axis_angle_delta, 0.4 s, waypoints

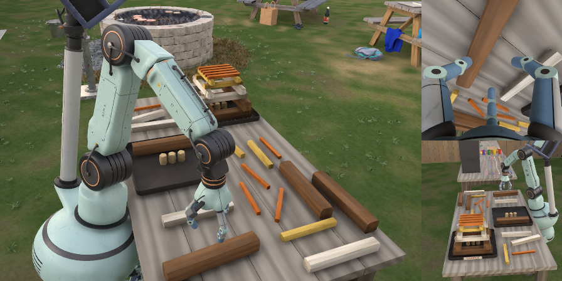R 142 -324 97, 1 1 -100, 17 99 1, 79, tips 0 -48 147, 41 23 146, -41 24 146. Base. Camera -246 -858 763, 49 70 -52, 82 -57 2

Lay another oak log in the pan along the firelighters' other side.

position: -1.7 -2.5 -1.0; rotation: -0.62 0.73 -0.30 0.6; thumb: 0.0 0.0 0.0; index: -0.1 0.1 0.0; middle: 0.0 0.0 0.0
base: -0.1 0.0 0.0
